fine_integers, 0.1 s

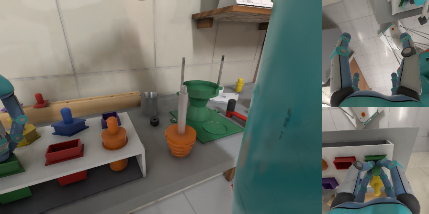R 409 -81 101, 2 2 -100, 99 16 2, 9, tips 0 -10 122, 13 0 122, 0 13 122, -10 0 122. L 395 140 329, 0 0 -100, 0 -100 0, 126, tips 0 73 123, 73 0 123, 0 -73 123, -73 0 123. Base. Head -56 25. Camera 128 -76 245, 50 -75 -43, -83 -56 0
40935,-8087,10098,20302,23968,378,929,0,-995,12242,1281,0,12210,0,1273,12224,-1015,0,12233,39498,13954,32897,31397,1,-42,12610,0,7273,12311,7279,0,12309,0,-7278,12309,-7280,0,12308,0,0,0,-9795,4400

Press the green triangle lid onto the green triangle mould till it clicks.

40913,-8143,8969,20308,23970,355,0,0,1464,10382,-2019,300,9610,0,-2117,9343,1985,300,9933,39495,13952,32887,31397,1,-49,12610,0,7273,12311,7279,0,12309,0,-7278,12309,-7280,0,12308,0,0,2,-9792,4399
